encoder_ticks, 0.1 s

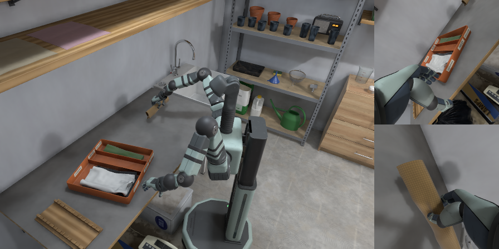R joints 149 45 3 94 30 -1 -44, 540 -480 930, -3 -17 -98, 98 -20 0, 12, tips 13 29 103, 17 54 105, 3 53 105, -11 50 102. L joints 168 3 -59 133 -57 -20 -57, 366 326 1018, 9 -5 -99, -88 47 -10, 60, tips 12 -3 104, 18 -75 105, 3 -76 105, -11 -76 102. Torso joints 665. Base. Camera 141 1074 2039, 8 -78 -62, -99 -13 3
3741,2563,2087,3115,2389,2032,1542,12,13,29,103,17,54,105,3,53,105,-11,50,102,3956,2083,1380,3566,1402,1818,1404,60,12,-3,104,18,-75,105,3,-76,105,-11,-76,102,665,0,0,2048

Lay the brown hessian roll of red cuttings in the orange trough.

3740,2562,2087,3115,2389,2032,1542,0,13,33,102,17,53,104,3,52,104,-11,50,102,3956,2083,1380,3565,1402,1818,1403,60,12,-3,104,18,-76,105,3,-76,105,-11,-76,102,665,0,0,2053
